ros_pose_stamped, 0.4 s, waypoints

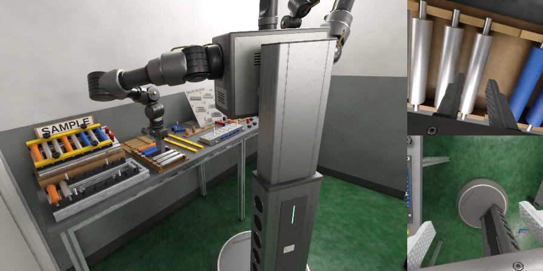R 317 -283 423, 0 0 -100, -62 -78 0, 110. L 356 420 69, 0 0 -100, 88 48 0, 29. Base. Camera -653 419 525, 90 -21 -38, -26 -96 -7
right_pose: {position: {x: 0.3168, y: -0.2832, z: 0.4226}, orientation: {x: -0.945, y: 0.328, z: 0.000, w: 0.000}}
right_gripper: {position: 0.1100}
left_pose: {position: {x: 0.3557, y: 0.4199, z: 0.0688}, orientation: {x: -0.509, y: -0.861, z: -0.001, w: 0.001}}
left_gripper: {position: 0.0290}
base: {forward: 0.0000, left: 0.0000, turn_left: 0.000}

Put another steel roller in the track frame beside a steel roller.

right_pose: {position: {x: 0.3167, y: -0.2831, z: 0.4227}, orientation: {x: -0.945, y: 0.328, z: 0.000, w: 0.000}}
left_pose: {position: {x: 0.3508, y: 0.4285, z: 0.0321}, orientation: {x: -0.509, y: -0.861, z: -0.001, w: 0.000}}
